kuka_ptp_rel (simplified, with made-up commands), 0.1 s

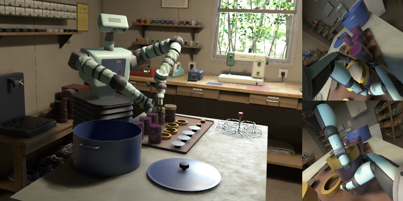R joints 86 -1 -107 77 80 -143 -92, 503 61 44, 91 23 -34, 24 -97 0, 57, tips 12 2 105, 20 71 105, 5 73 105. L joints 119 47 -124 113 -140 30 -102, 495 59 106, 0 -1 -100, -81 59 -1, 81, tips 13 9 103, 20 -84 106, 5 -88 105. Torso joints 239. Base. Camera 1834 -1163 571, -74 64 -23, 65 76 5

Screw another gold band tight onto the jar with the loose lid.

R: GRIP(42.4)
L: PTP_REL {A1 0.79, A2 -0.84, A3 1.28, A4 1.02, A5 -0.40, A6 7.42, A7 4.27}
